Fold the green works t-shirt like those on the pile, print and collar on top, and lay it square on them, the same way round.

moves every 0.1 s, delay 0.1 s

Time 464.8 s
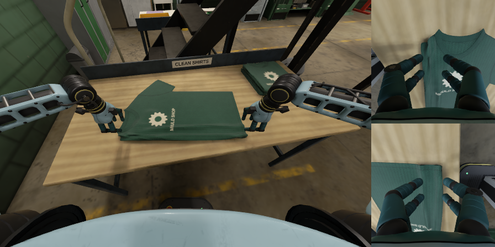C555 R571614330500599514500514401037t518473631i519527631m481526631r481473631e619545265 L422614331500599514500486599037t519527631i519474631m481474631r481527631e376547263 E500554

R500501503499500500500 B535500500
R500502504 L500502504 B544500500
B550500500
B551500500
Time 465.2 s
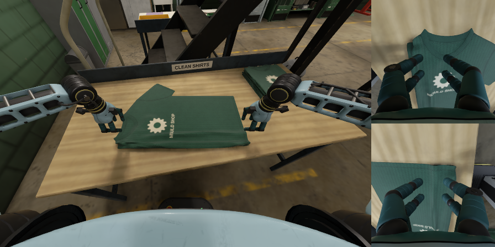C555 R571614331500599514500514401037t518473631i519527631m481526631r481473631e619545266 L422614331500599514500486599037t519527631i519474631m481474631r481527631e376547264 E500554

B547500500
B541500500
B533500500
B521500501
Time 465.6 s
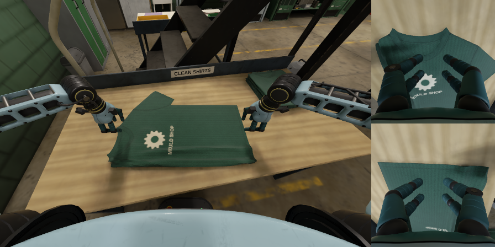C555 R571614330500599514500514401037t518473631i519527631m481526631r481473631e619545263 L422614330500599514500486599037t519527631i519474631m481474631r481527631e376547262 E500554

B509500501
hold
hold
hold
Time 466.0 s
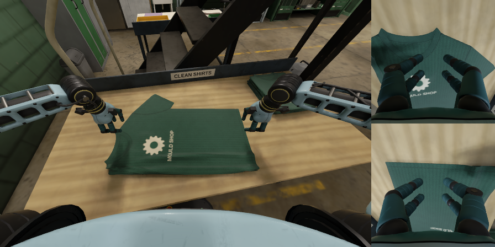C555 R571614330500599514499514401037t518473631i519527631m481526631r481473631e620545263 L422614330500599514500486599037t519527631i519474631m481474631r481527631e376547262 E500554

hold
hold
hold
hold
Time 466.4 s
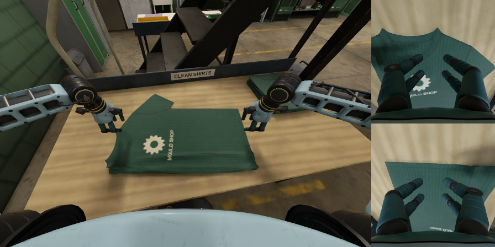C555 R571614330500599514500514401037t518473631i519527631m481526631r481473631e619545265 L422614331500599514500486599037t519527631i519474631m481474631r481527631e376547263 E500554

hold
R500502503499500500500t500493500i500507500m500507500r500494500 L500502503499500500500t500507500i500493500m500493500r500506500
R499505508 L501504509
R499507513498500500500i500506500 L501507514498500500500r500506500
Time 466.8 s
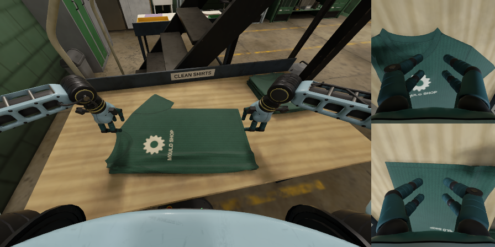C555 R571614331500599514500514401039t518472631i519527631m481527631r481473631e619545265 L422614331500599514500486599039t519528631i519473631m481473631r481527631e376547264 E500554

R499508516497500500500t500498500 L501508517497500500500t500502500
R499509518497500500500 L501509519497500500500i500499500
R499510520497500500500 L501510521496500500500
R499511521497500500500 L502511522496500500500
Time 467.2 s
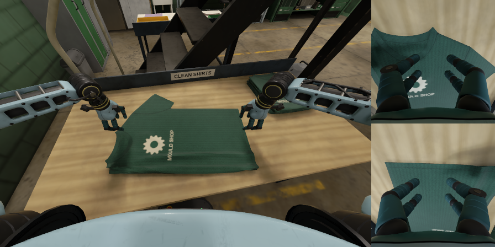C555 R571617336500599510500510401050t518467631i519533631m481533631r481468631e616545270 L422617336500599511500489599050t519533631i519467631m481467631r481533631e379546269 E500554

R499512522496500500500 L501511523496500500500
R498512522496500500500 L501511523497500500500
R498511521496500500500 L501511523497500500500
R498510520497500500500 L501511521497500500500
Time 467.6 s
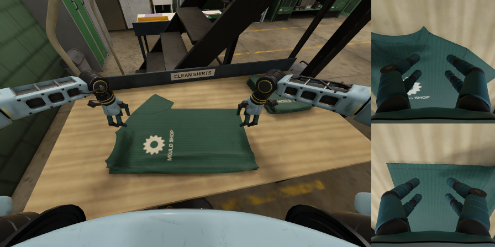C555 R571621343500600505499505400050t518467631i519533631m481533631r481468631e611546278 L423621344500600505500495600050t519533631i519467631m481467631r481533631e384547277 E500554

R499510518498500500500 L501510519497500500500
R499509516498500500500 L501508517498500500500
R499507513 L501506514498500500500
R499504508499500499500 L501504509
